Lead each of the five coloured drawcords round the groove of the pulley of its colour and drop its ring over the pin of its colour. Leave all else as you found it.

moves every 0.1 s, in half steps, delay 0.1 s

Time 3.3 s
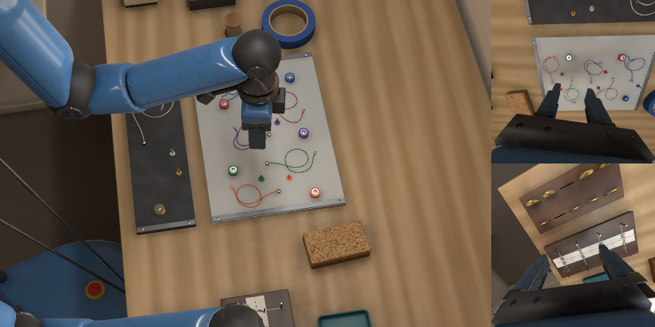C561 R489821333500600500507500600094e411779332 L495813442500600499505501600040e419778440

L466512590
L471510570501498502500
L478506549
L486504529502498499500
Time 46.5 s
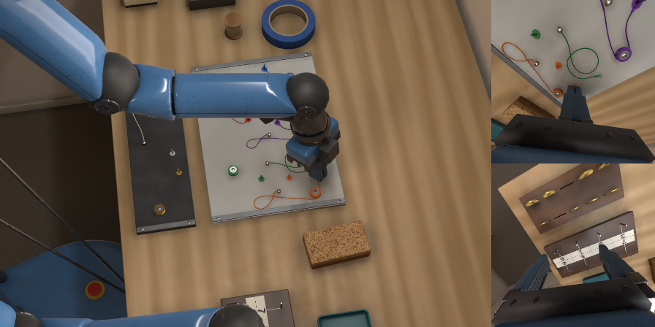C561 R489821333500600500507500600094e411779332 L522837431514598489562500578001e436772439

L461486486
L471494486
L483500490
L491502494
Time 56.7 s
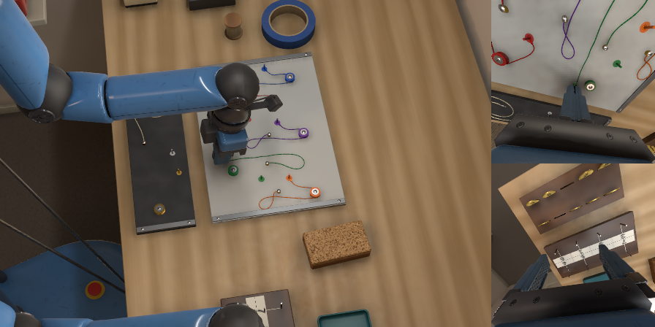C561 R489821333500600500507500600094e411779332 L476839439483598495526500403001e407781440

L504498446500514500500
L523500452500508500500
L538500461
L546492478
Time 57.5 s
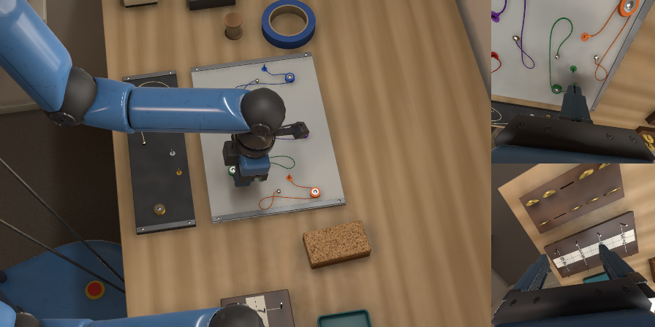C561 R489821333500600500507500600094e411779332 L489836428483598497518500402001e418779437

L517498510
L509500506
L505500504
L501502502
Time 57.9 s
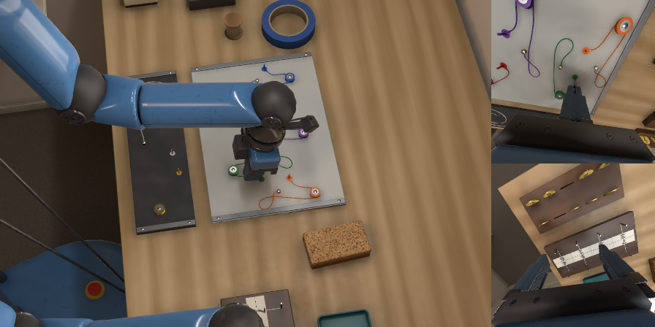C561 R489821333500600500507500600094e411779332 L492835430483598497518500402001e422777438

L500502500
L500502500
hold
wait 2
L500502500
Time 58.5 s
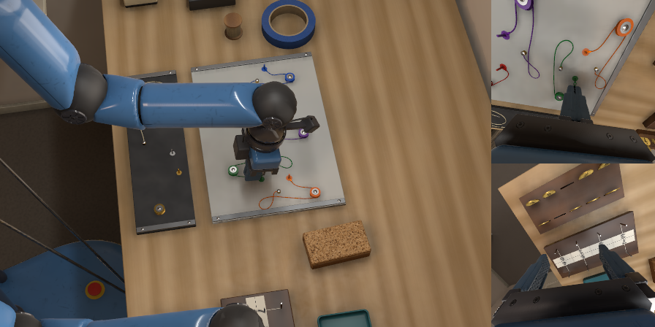C561 R489821333500600500507500600094e411779332 L492836430483599497518500402001e422777438

L500504500
L500504500
L500506500500498500500
L500508497500486500500
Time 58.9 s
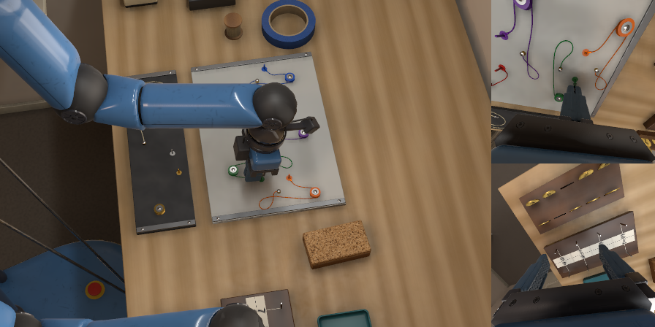C561 R489821333500600500507500600094e411779332 L492837430483599497518500402001e422777438

L502510496500470500500
L501510494500462500500
L501508494500462500500
L502504496500472500500
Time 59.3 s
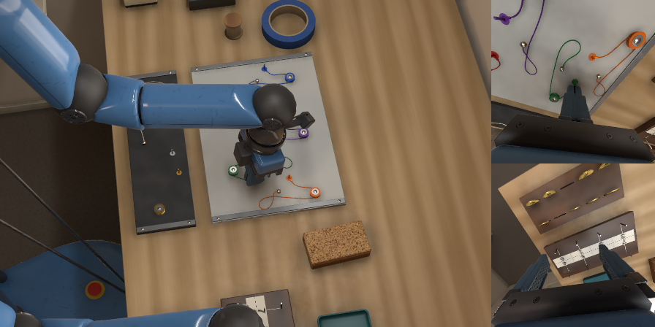C561 R489821333500600500507500600094e411779332 L492839429484598493539500408001e422777438

L500502497500482500500
hold
L500500500500498500500
hold
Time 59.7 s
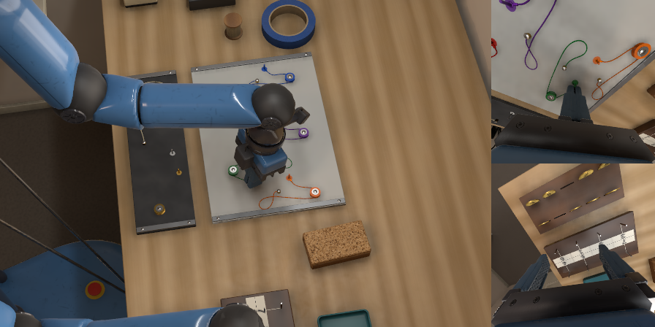C561 R489821333500600500507500600094e411779332 L493840428485598491550500413001e422777438

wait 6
L500500500500500500511
hold
hold
hold
hold
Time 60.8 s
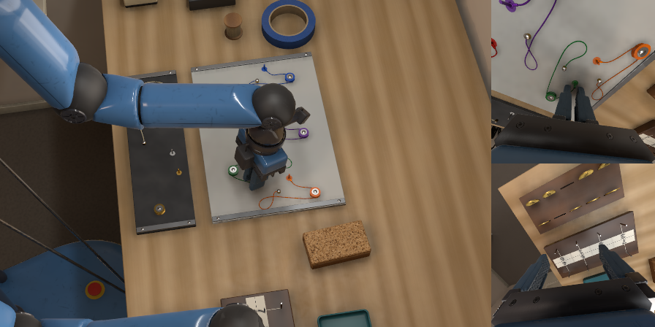C561 R489821333500600500507500600094e411779332 L493840428485598491550500413012e422777438

hold
L499484498
L497466500500500500540
L490448500502496496540
L477434499505492494540
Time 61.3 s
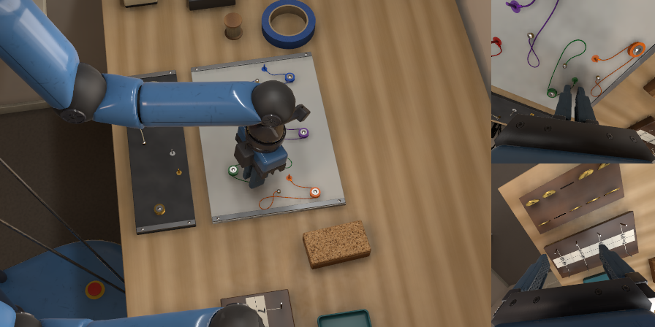C561 R489821333500600500507500600094e411779332 L493836428485598491550500413012e422778438

L464430498508488490540
L457434498508486487540
L460450499508486487540
L472468498509486489540
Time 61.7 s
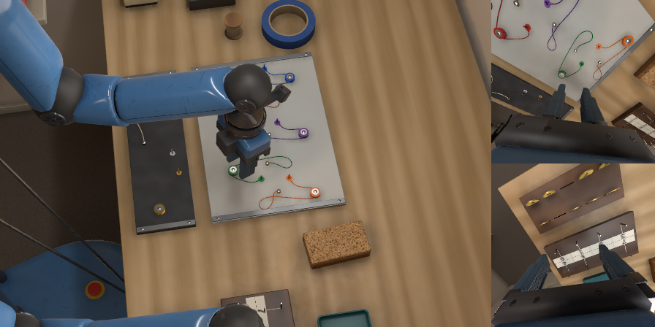C561 R489821333500600500507500600094e411779332 L486822428493600495557500418038e412780438

L483482500507490493540
L490488500503494498527
hold
L497496500
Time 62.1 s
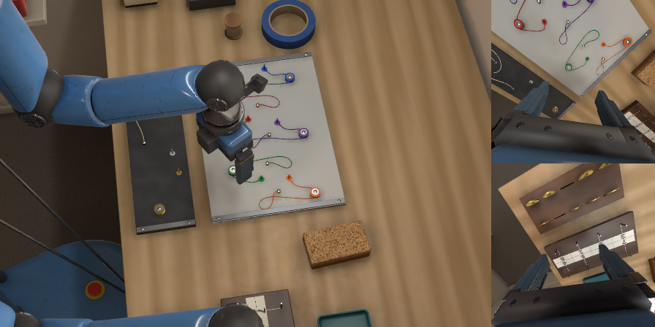C561 R489821333500600500507500600094e411779332 L481816428500600500563500422094e406781438

hold
hold
hold
hold
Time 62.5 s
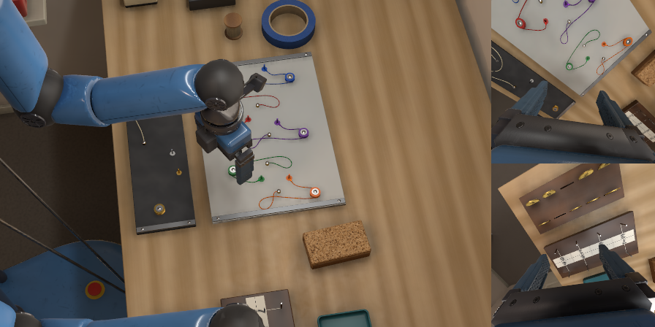C561 R489821333500600500507500600094e411779332 L481816428500600500563500422094e406781438

hold
hold
hold
hold
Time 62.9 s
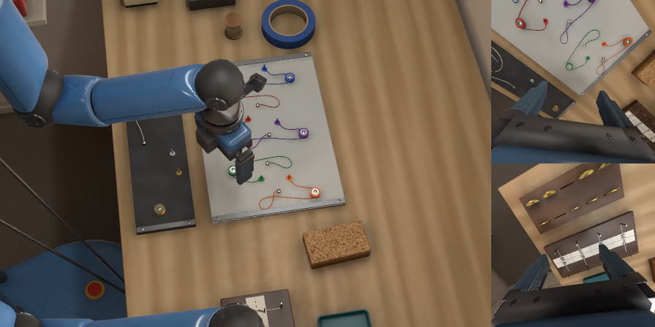C561 R489821333500600500507500600094e411779332 L481816428500600500563500422094e406781438

hold
hold
hold
hold
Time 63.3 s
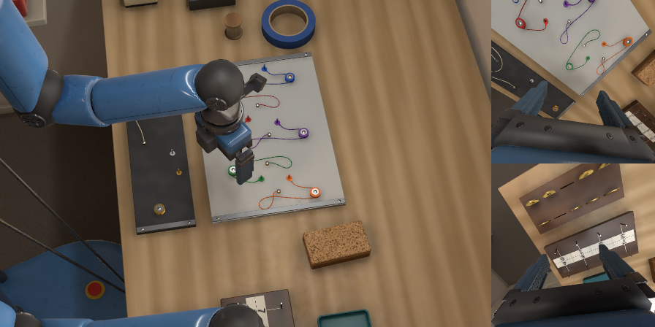C561 R489821333500600500507500600094e411779332 L481816428500600500563500422094e406781438

done
